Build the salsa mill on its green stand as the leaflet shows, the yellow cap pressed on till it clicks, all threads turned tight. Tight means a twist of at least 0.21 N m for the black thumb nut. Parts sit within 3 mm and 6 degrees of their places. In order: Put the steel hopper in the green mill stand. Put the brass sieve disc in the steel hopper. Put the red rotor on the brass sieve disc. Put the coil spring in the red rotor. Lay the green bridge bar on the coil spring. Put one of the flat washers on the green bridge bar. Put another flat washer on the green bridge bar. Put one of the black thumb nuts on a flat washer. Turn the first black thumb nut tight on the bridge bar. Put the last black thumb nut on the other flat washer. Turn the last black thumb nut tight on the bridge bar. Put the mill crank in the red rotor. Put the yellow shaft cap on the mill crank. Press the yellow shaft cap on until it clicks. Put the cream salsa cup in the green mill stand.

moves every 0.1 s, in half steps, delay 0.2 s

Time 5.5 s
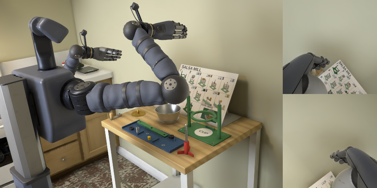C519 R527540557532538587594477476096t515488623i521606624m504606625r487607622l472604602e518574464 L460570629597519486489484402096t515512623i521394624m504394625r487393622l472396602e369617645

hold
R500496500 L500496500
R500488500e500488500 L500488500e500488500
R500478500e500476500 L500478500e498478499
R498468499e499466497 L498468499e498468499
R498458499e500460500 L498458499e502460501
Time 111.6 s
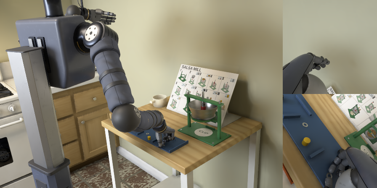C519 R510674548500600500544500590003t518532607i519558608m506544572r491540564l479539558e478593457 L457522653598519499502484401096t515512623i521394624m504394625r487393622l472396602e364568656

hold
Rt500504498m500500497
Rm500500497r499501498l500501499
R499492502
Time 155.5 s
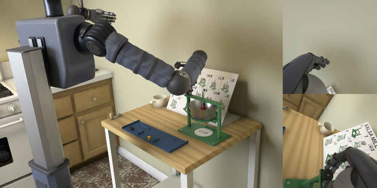C519 R550622592500600500503500600019t515530623i523565625m506563624r490540563l479539557e524581494 L457522653598519499502484401096t515512623i521394624m504394625r487393622l472396602e364568656

R498498503500600500500r500500497l500500498
R496498502500600500500r500500497l500500498
R496498502500600500500
R498500503498600499500t505518495i498490497m499494498r500501497l500501498
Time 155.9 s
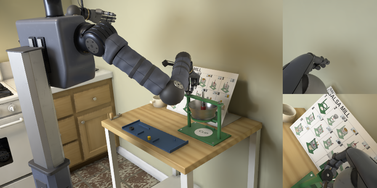C519 R549622592500600500570500571019t513530624i524564625m507562624r491540560l479540554e516591497 L457522653598519499502484401096t515512623i521394624m504394625r487393622l472396602e364568656

R498498503498600499500
R497498505498596499500
R497498505498580499500t505519494r499501499l500501499
R498498503497560501500
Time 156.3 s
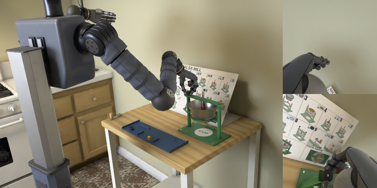C519 R549622592500600501600500506019t513530624i524564625m506562624r491541557l479540552e508600515 L457522653598519499502484401096t515512623i521394624m504394625r487393622l472396602e364568656

R498498503499534502500
Rt506519494r500501499l500501499
hold
R500498504497500501500
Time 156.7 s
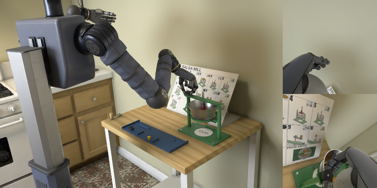C519 R549622592500600501597500477018t513530624i524564625m506562625r490542557l478541551e505601523 L457522653598519499502484401096t515512623i521394624m504394625r487393622l472396602e364568656

hold
R500498504500500500500
hold
Rt505515496i498491497m500495498r500501500
